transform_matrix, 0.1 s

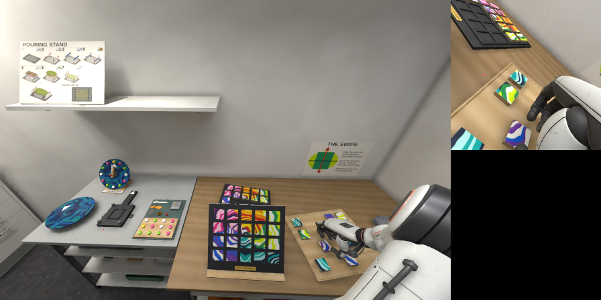R 448 -324 32, 1 0 -100, 97 25 1, 27, tips 23 33 155, 23 100 157, 9 62 105, -14 57 94, -30 55 85. Base. Camera 31 157 792, 87 2 -50, 3 -100 0
matrix: -0.246 0.969 0.012 0.448 0.969 0.246 0.004 -0.324 0.001 0.013 -1.000 0.032; gripper: 0.027; thumb: 0.023 0.033 0.155; index: 0.023 0.100 0.157; middle: 0.009 0.062 0.105; ring: -0.014 0.057 0.094; little: -0.030 0.055 0.085
base: 0.000 0.000 0.000

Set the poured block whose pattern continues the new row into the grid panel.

matrix: -0.249 0.968 0.012 0.447 0.969 0.249 -0.005 -0.325 -0.008 0.010 -1.000 0.030; gripper: 0.026
